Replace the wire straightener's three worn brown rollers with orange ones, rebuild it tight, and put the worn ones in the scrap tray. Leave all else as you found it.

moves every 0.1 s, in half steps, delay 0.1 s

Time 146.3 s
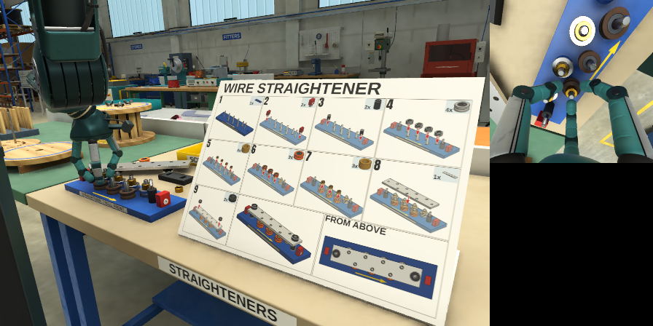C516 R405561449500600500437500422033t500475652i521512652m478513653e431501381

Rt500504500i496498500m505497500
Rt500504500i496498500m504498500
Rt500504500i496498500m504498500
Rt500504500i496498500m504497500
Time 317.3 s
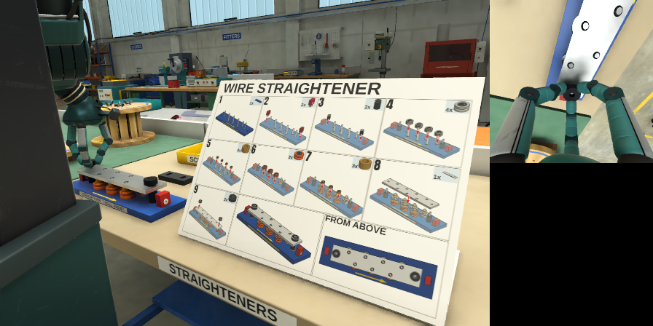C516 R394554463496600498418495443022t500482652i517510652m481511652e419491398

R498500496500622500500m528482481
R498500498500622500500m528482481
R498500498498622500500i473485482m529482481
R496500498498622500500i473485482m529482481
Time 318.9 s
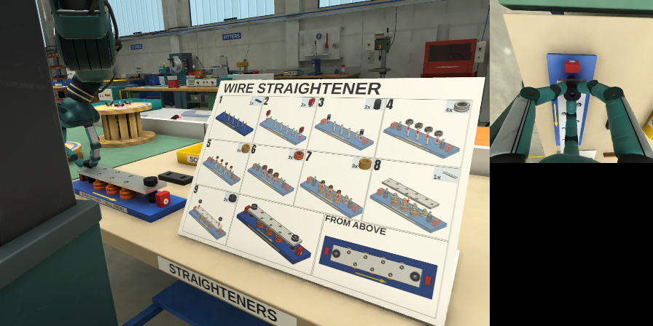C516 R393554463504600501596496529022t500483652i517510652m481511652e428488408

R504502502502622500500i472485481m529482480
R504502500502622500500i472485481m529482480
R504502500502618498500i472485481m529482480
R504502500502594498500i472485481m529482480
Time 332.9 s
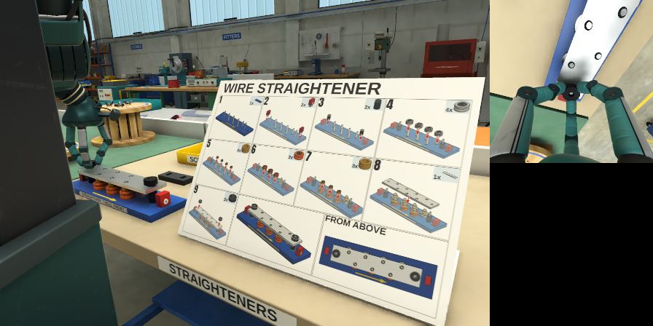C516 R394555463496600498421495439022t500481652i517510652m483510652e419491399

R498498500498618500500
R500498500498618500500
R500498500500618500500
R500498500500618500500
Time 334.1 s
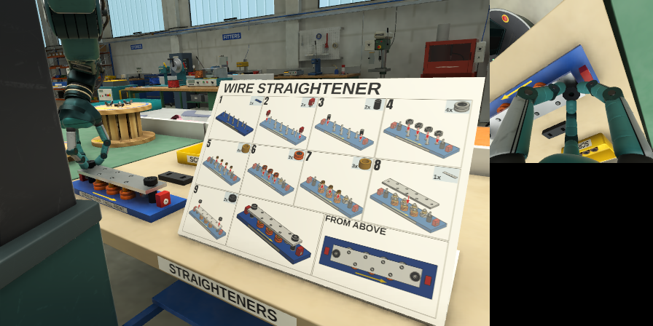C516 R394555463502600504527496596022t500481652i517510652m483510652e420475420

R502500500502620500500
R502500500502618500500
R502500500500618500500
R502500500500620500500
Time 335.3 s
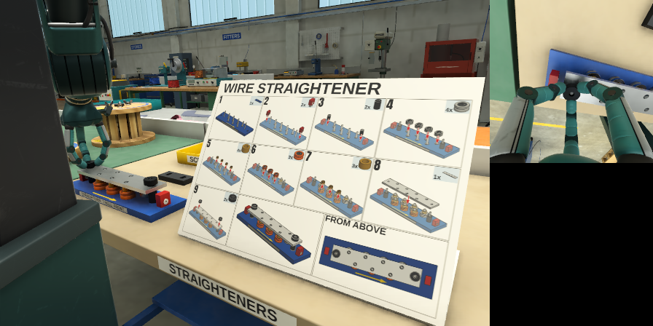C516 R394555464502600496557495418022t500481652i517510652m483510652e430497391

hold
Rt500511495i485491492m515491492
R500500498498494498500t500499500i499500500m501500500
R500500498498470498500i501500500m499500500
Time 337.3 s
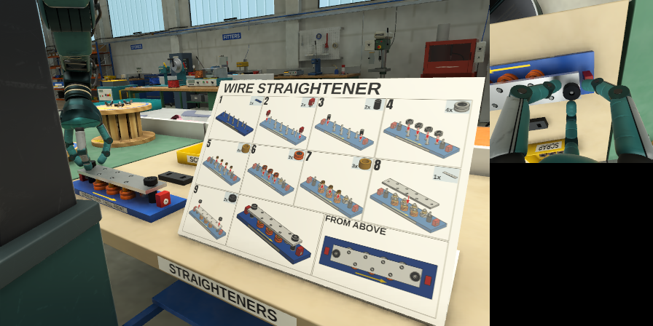C516 R394555463498600506467494594038t500473652i524514653m476514652e415470422

R500500500500380498500
R500500498500382498500
R498500500502382500500
R500500500502380500500
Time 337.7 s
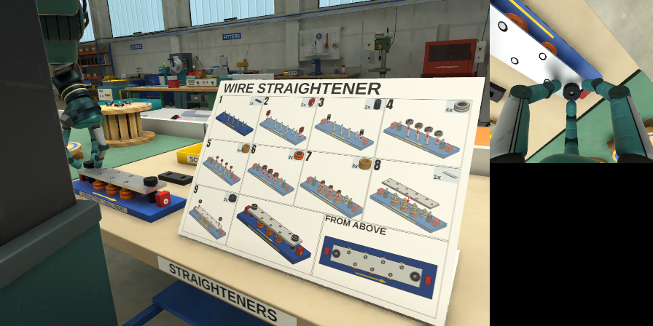C516 R394555463495600502408495538038t500473652i524514653m476514652e412476415

R500500500502380500500
R500500498500380500500
R500502498500382500500
R500502500502382500500
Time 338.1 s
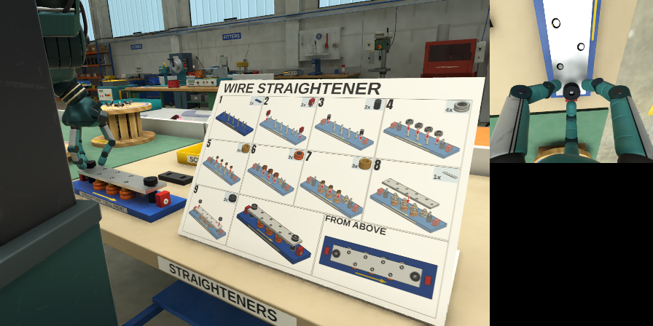C516 R394555463495600497410494457038t500473652i524514653m476514652e417488402

R500500500502382500500
R500500498502380500500
R500500500500384500500
R502500500500398502500
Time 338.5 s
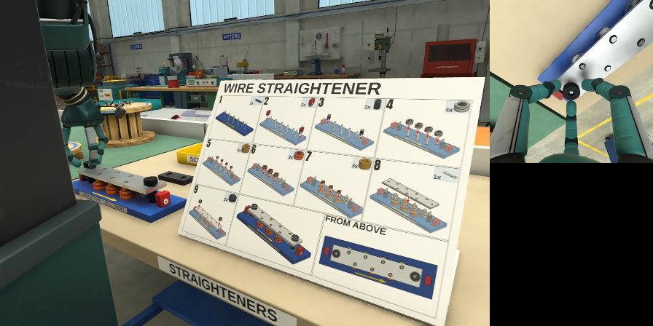C516 R394555463499600494472494404038t500473652i524514653m476514652e424495393

R500500502502418502500
R502502500502452502500
hold
hold
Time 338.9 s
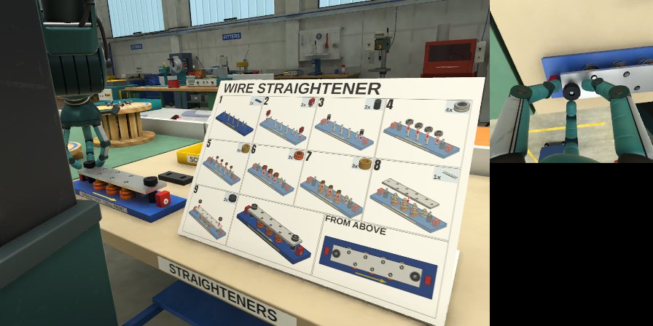C516 R394555464501600495529495404038t500473652i524514653m476514652e428497391

hold
R500500500
Rt500502500i497498500m502499500
Rt500504500i495497500m504498500
Rt500504500
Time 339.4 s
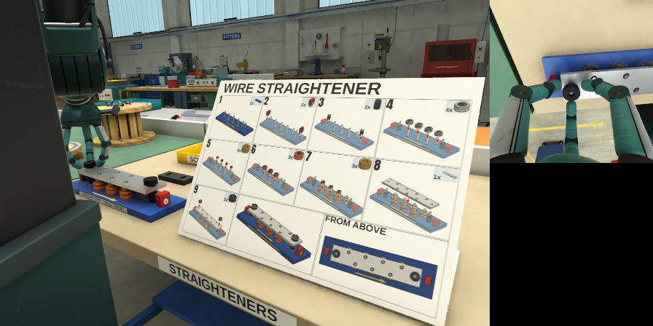C516 R394555463501600495530495405036t500474652i523513653m477513652e428497391

Rt500504500i495497500m504498500
R500500498500502498500t500504500i495497500m504498500
Rt500504500i495497500m504498500
R500500500500506500500t500501500i498499499m501499500
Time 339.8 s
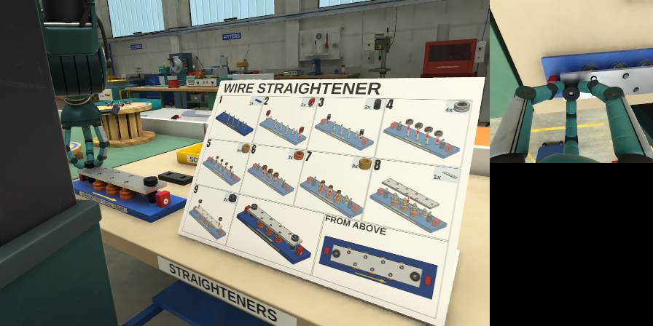C516 R394555463502600495529495404027t500478652i518510653m481511653e428497391

R500500500500530502500t500509496i488493493m511493494
R500500500498560500500t500517491i477487485m522487486
R500500498498588500500t500523487i471483479m529483480
R500500500500608500500t500522488i472484481m527484482
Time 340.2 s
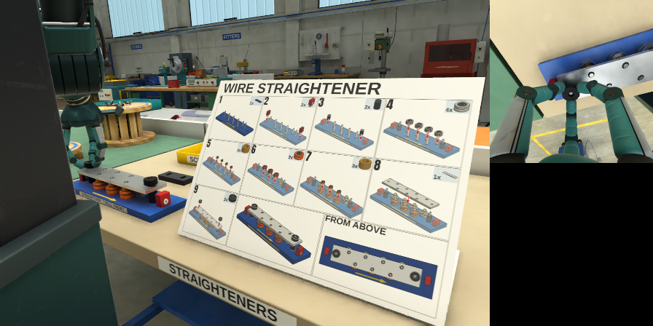C516 R394555463500600494501494400023t500480652i516510652m482510652e427497391

R500498500500618500500
R498498498500620498500
R498498500500620498500m527484482
R498498500500620498500
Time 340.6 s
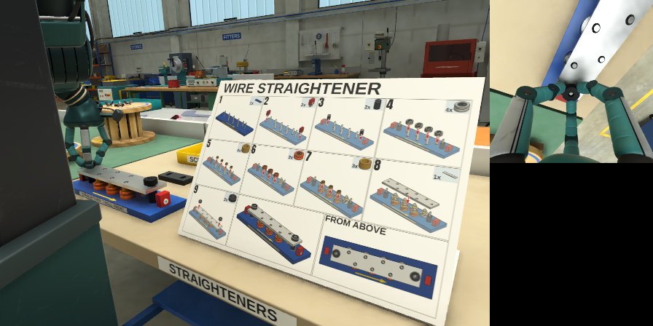C516 R394555463496600496428494431022t500480651i516509652m482510652e421492397

R498498500500620500500
R500498500498620500500
R500498500498618500500
R500498500498620500500
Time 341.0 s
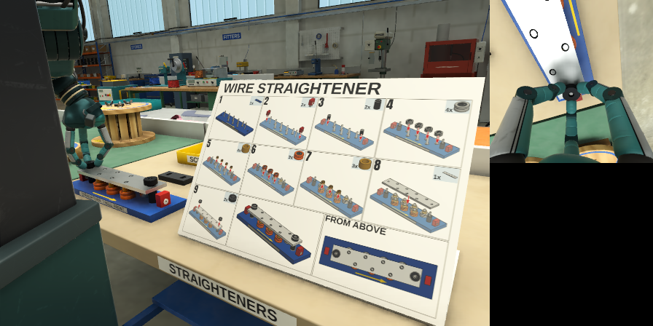C516 R394555463495600501400494507022t500480651i516509652m482510652e414483408

R500498500498620502500
R500498500500620502500
R500498500500620502500
R500498500498620502500
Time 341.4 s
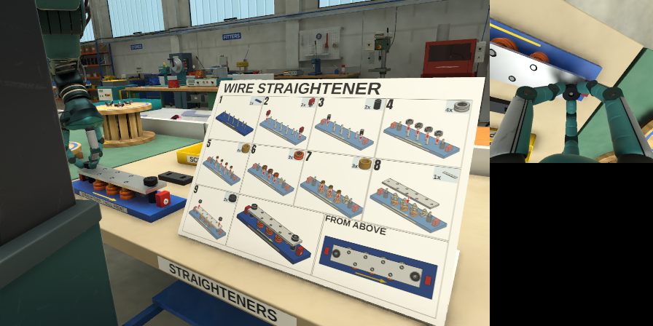C516 R394555463497600506438494578022t500481651i516509652m482510652e412472419

R500498502498620502500
R500498502500620502500
R502498500502620502500
R502498500502620504500
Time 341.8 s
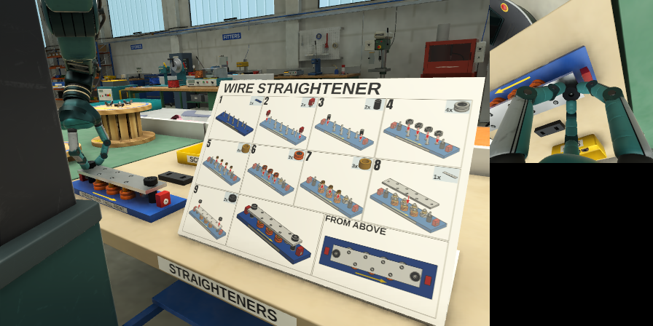C516 R394555463503600506516494598022t500481651i516509652m482510652e418473421

R502500500502620504500
R502500500500620502500
R502500500500622502500
R502500500502622502500
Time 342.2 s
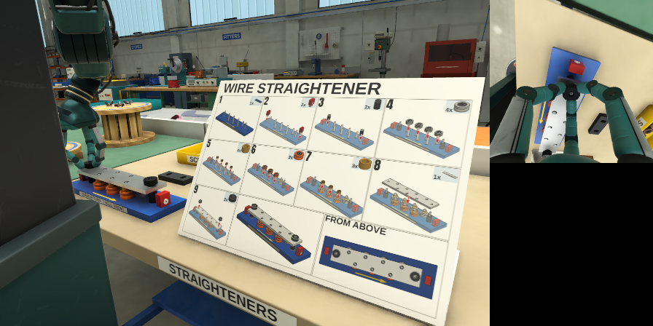C516 R394555463506600502584494554022t500481651i517510652m483510652e426485411

R502500500502620502500
R502500498502620502500
R502500498502620500500
R502500498502618500500
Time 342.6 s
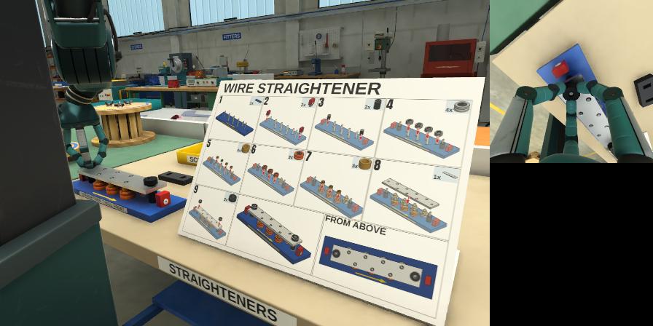C516 R394555464506600497596494473022t500481651i516510652m483510652e430493400

R500500498504602500500
R500500498504580500500
R500498498502548500500
hold
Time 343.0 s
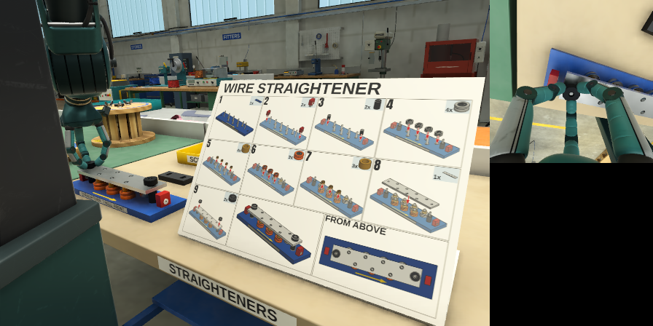C516 R394555464503600495559494420022t500481651i517510652m483510652e430497392

hold
R500498498502500500500
hold
hold
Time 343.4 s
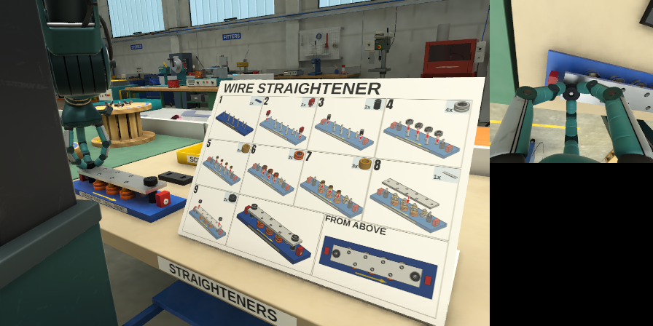C516 R394555464503600496556495417022t500481651i517510652m482510652e430497391

Rt500518491i474486484m525486484
R500500498500494500500t500509496i488493494m512493494
R500500498500470500500t500499500i500500501m500500501
R500500498500440500500t500499500i501500500m499500500
R500500498498410500500t500499500i501501500m499501500
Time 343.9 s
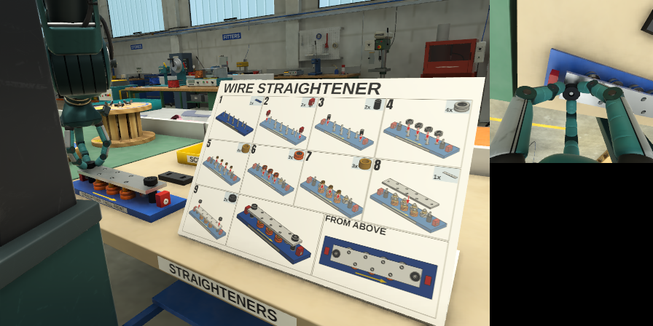C516 R394555463504600496567495426025t500479652i518510653m481511652e430497392

R500500498498392500500t500499499i501501499m498501499
R500500500500382502500t500498499i503501499m497502499
R500500502500380502500t500498499m497502500
R500498502500380502500t500498500
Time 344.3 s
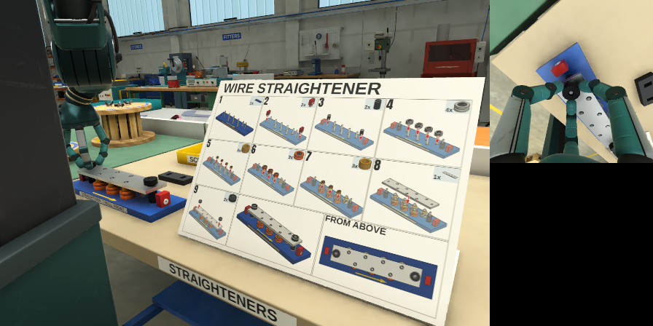C516 R394556463506600500599494492031t500476651i520512652m479512651e430494398

R500498502500382500500i503502500
R500500500500382500500t500499501
R500500500500380500500t500499501m499501500
R500498500498380500500t500499501
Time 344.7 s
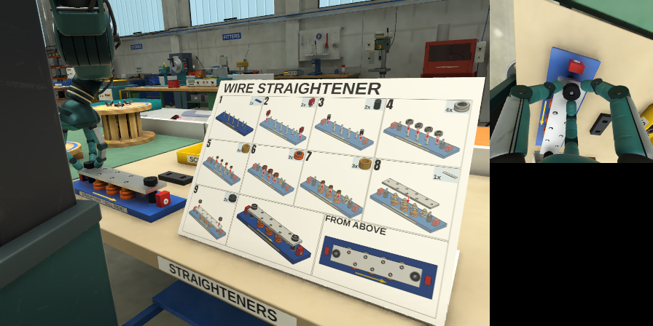C516 R394556463504600504572494569035t500474652i523513652m478513652e427486410

R500498502498382500500
R498498500500382500500t500499500
R500498500500382500500
R500498498500382498500
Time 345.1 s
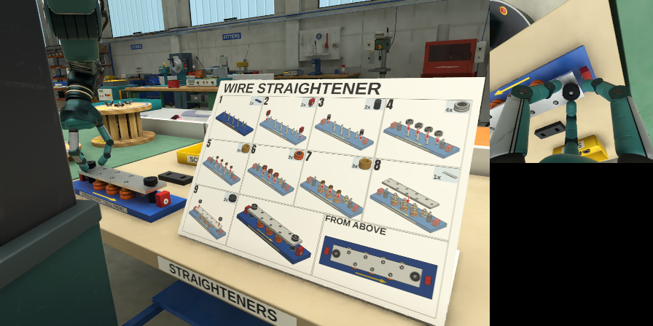C516 R394556463499600506498494600037t500473652i524514652m477513652e419474420

R500498500500380498500
R500500500500380498500
R498500500500380500500
R498500498500382500500
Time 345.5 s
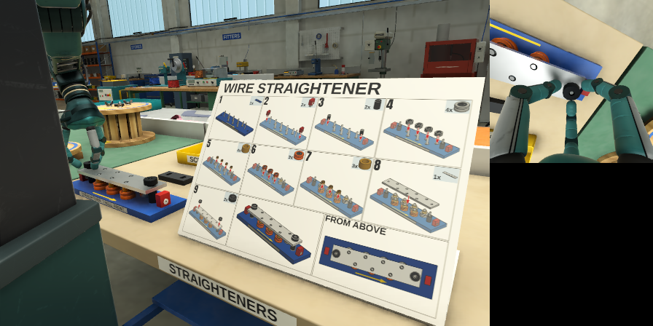C516 R394555463496600503424494564038t500473652i524514652m477513652e412470420

R500500500502382500500
R500500500502380500500
R500502498502380500500
R500502500502380500500
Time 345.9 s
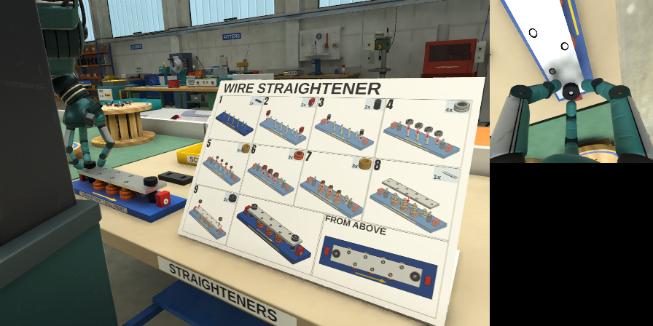C516 R394555463494600499401494486038t500473652i524514652m477513652e414482408

R500502500502382500500
R500500500500382500500
R500500498500382500500
R500500500502380500500
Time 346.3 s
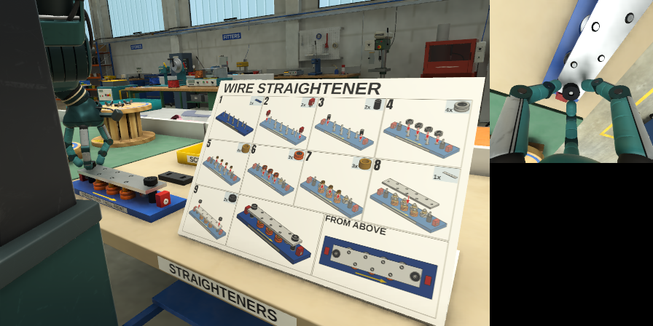C516 R394555463497600494444494418038t500473652i524514652m477513652e420492397

R502500500502384500500
R502500500502398500500
R500500500502420502500
R500502500500452502500
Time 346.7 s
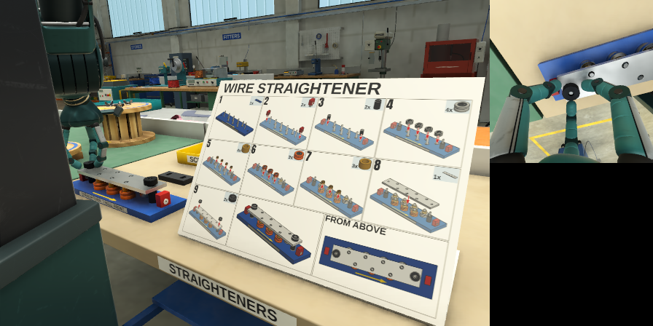C516 R394555463502600495516494402038t500473652i524514652m477513652e427496391

hold
R500500500
hold
hold
hold
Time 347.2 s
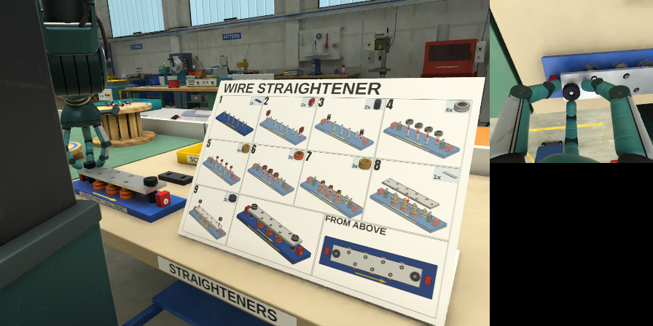C516 R394555463501600495530494405038t500473652i524514652m477513652e428497391

Rt500504500i497498500m503498500
hold
Rt500504500i497498500
R500500500500502500500t500504500i497498500m503498500
Rt500504500i497498500m503498500
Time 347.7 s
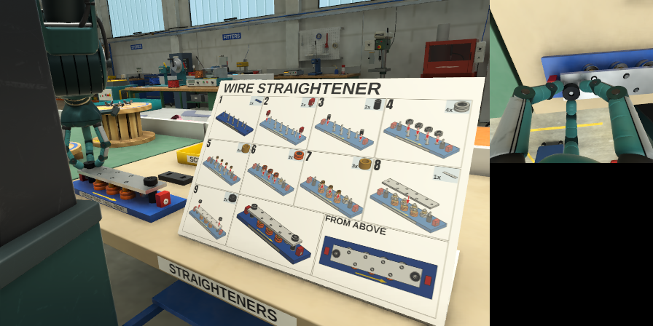C516 R394555463501600495530494405030t500477652i521512652m480512652e428497391

R500500500500506500500t500504500i497498500
R500500498500530500500t500499500i496498500m499500500
R502500498500560500500t500506497i492496496m508495496
R500500498500590500500t500520490i478487486m523487486
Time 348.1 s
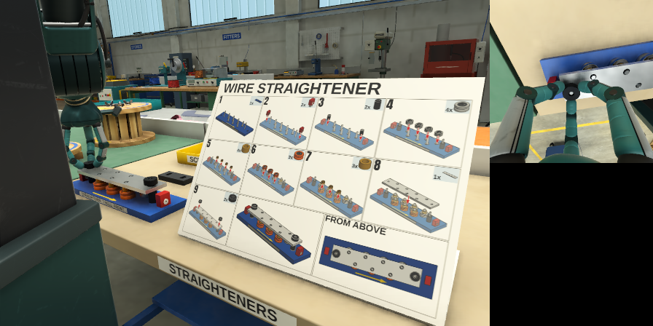C516 R394555463501600494516494401027t500478653i518511653m481511652e428497391

R500500500500608500500t500531482i467481474m535480474
R500500500500618498500t500533480i465480471m537479470
R500498500500620498500m536479471
R500498498500620500500
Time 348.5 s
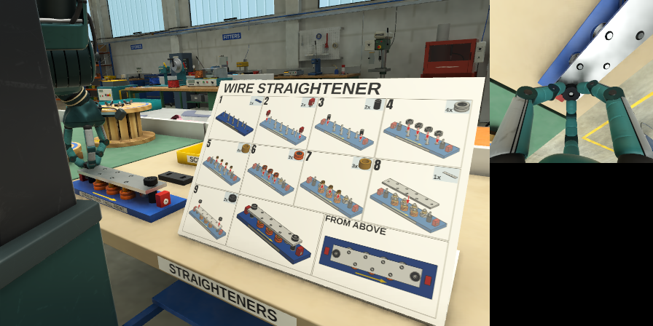C516 R394556463497600496444494417022t500481652i516510651m483510651e422494395

R500498498500620500500t500531481
R500498500498620500500
R500498500498620500500
R500498500500620500500
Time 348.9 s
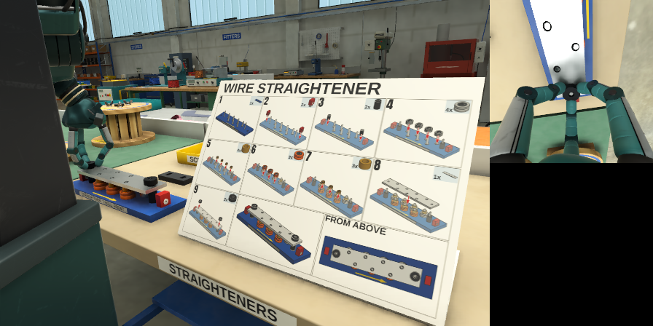C516 R394556463494600499401494487022t500481651i517510651m483510651e415486405

R500498500500620500500
R500498500498620500500
R500498500498620502500
R500498500500620500500
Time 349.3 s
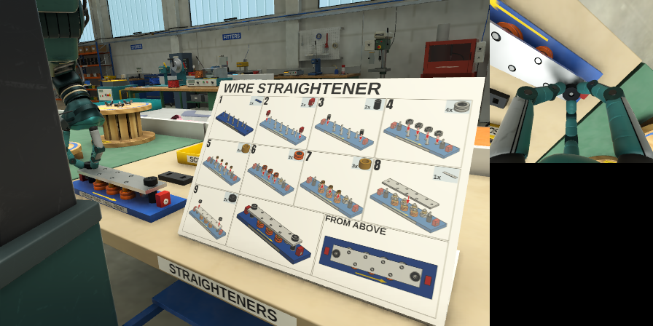C516 R394556463496600504425495565022t500481651i516510651m483510651e412473418

R500498500500620500500
R500498500500620500500
R500498500500620502500
R500498500502620502500
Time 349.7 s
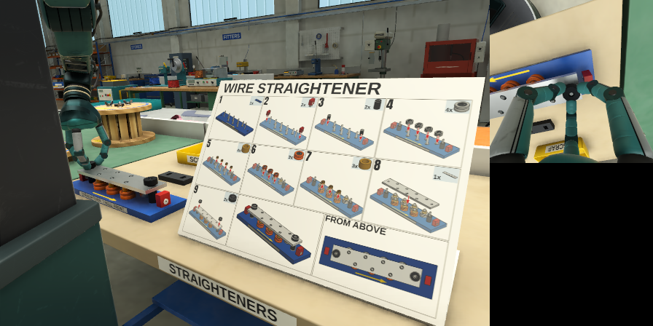C516 R394556463501600505498495600022t500481651i517510651m483510651e416470422

R502498500502618502500
R502498500500604502500
R500498500500586502500
R502498500500552500500t500529481i464479471m537478469
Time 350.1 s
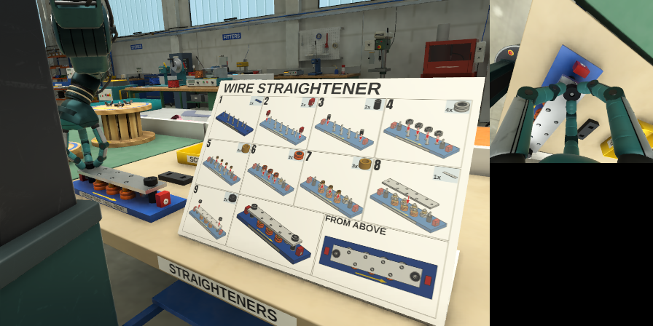C516 R393555463503600503567495574022t500483651i517510651m481511652e424482414

hold
R504498500502506500500t500527483m538477468
hold
R504498500
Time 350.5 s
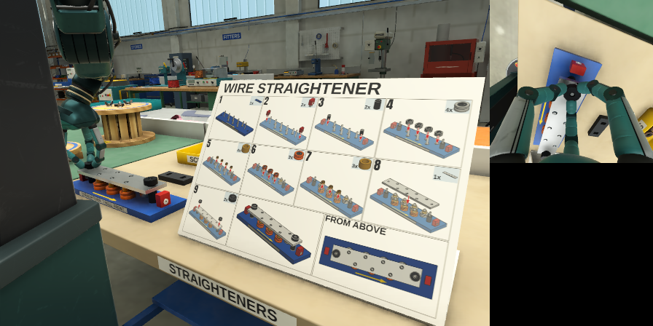C516 R393555463504600503577495563022t500483651i517510651m482510652e426485411

R504498500500508498500
R504498500500532500500
R504498500500554500500
R504498500502544500500
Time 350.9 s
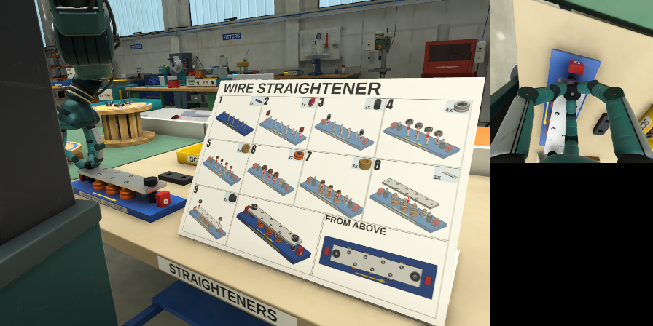C516 R393555463504600502584495553022t500482651i517510651m482510652e427486410

Ri464480471
R504500500500508498500i463480470
Ri462480470
Rt500526484i462480470
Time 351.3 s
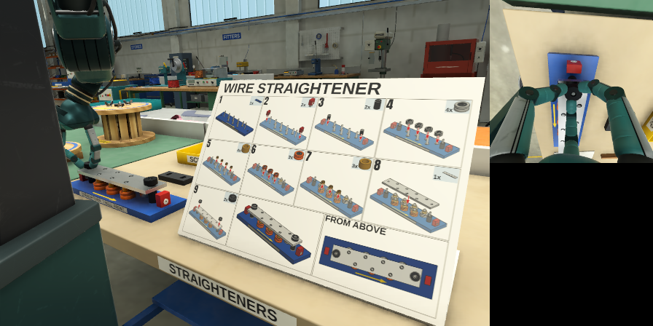C516 R393555463505600502591495542022t500484650i518511652m482510652e428488407

R506498503502504500500t500520488i469484479m530483478
Rt500507497i488494495m512493495
Rt500499500i500500501m500500501
Rt500499500i501500500m499501500
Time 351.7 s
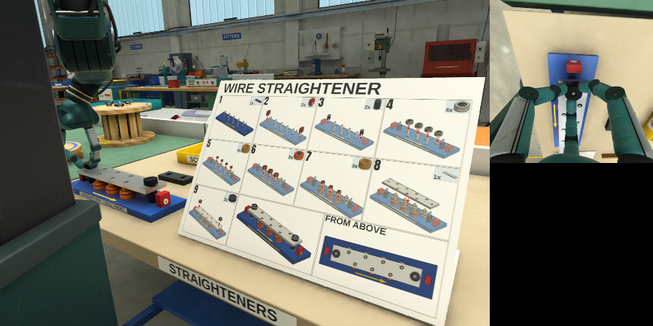C516 R393555463505600502591495541023t500483651i519511652m482510652e428488407

Rt500499499i501500499m499501499
R504488502t500499499i501500499m498501499
R504470502t500495500i504502500m495503500
R504442496500506500500t500487500i510505500m490506500
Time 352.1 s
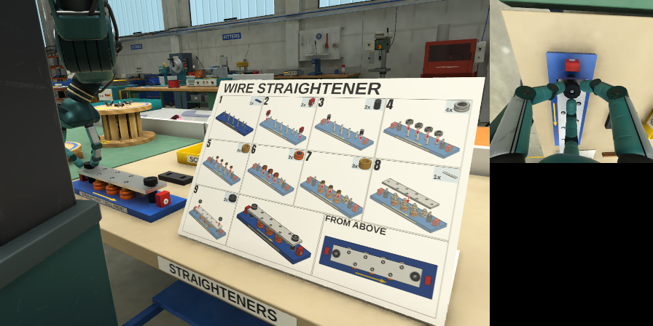C516 R394553463505600502591495540029t500479651i521512652m480512652e428489407

R508422487500516500500t500481501i513508500m486508500
R513412469500536502500t500480501i515509500m484509500
R521414454498552504500t500482501i516509500m484509501
R526424447497560506500t500483500i516509500m484509500
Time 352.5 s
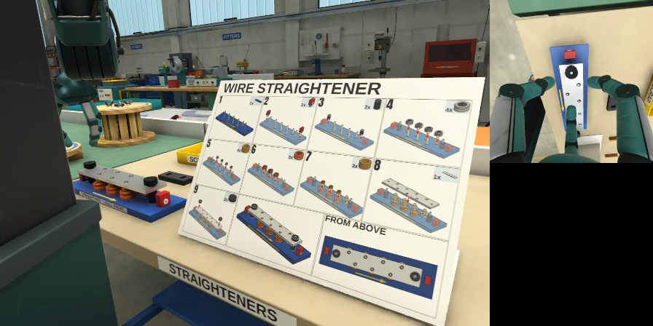C516 R396538459504600502597496524066t500458652i536521652m465520652e430492403

R526432451497560506500t500483500i516510500m484509500
R518450462498546504500t500482500i516509500m484509500
R511468475500530502500t500482500i516509500m483510500
R505486489500514500500t500483500i516509500m484509500
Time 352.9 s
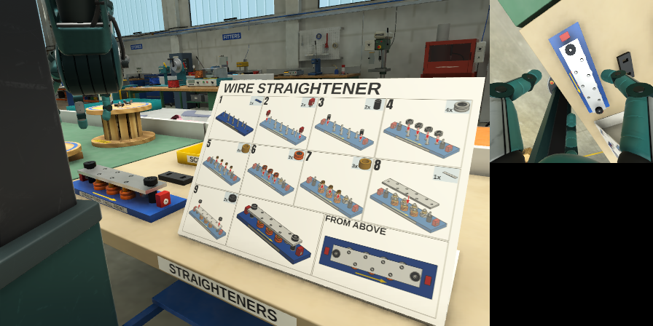C516 R400525450500600500599500488111t500436653i555532653m445532653e434497393

Rt500485501i515509500m485509500
hold
Rt500493500
Rt500497499
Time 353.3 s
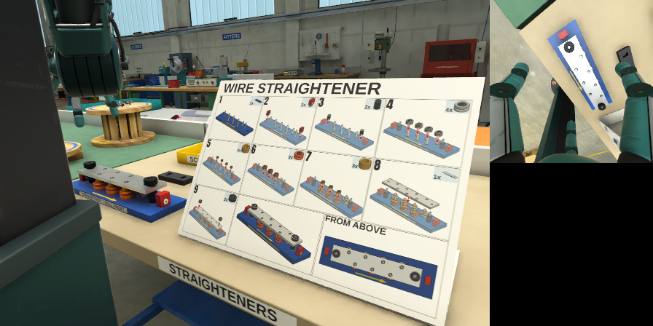C516 R401524450500600500599500484148t500418653i573542653m427542653e435498391

hold
hold
hold
hold
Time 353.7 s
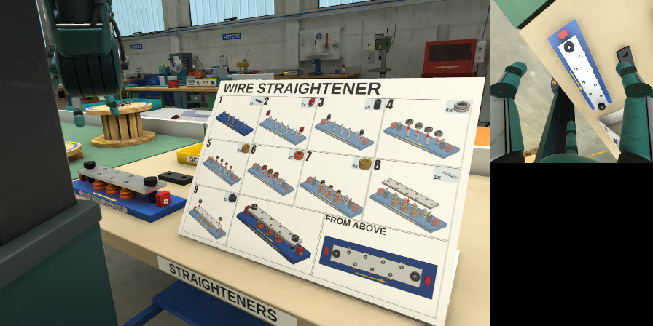C516 R401524449500600500599500484148t500416652i573542653m427542653e435498391

hold
hold
R500500500
hold
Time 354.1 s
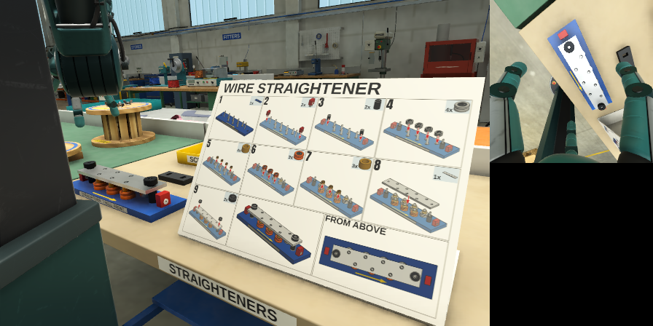C516 R401524450500600500599500484148t500416652i573542653m427542653e435498391

hold
hold
hold
hold
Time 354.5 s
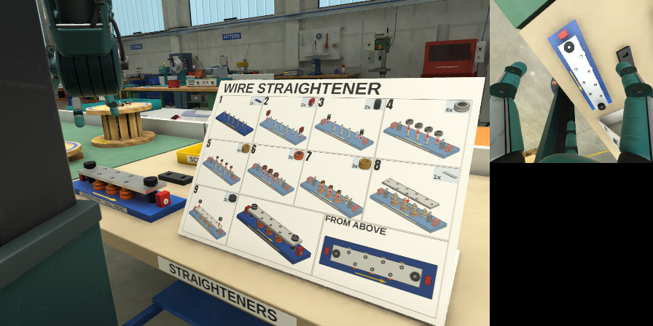C516 R401524450500600500599500484148t500416652i573542653m427542653e435498391

done
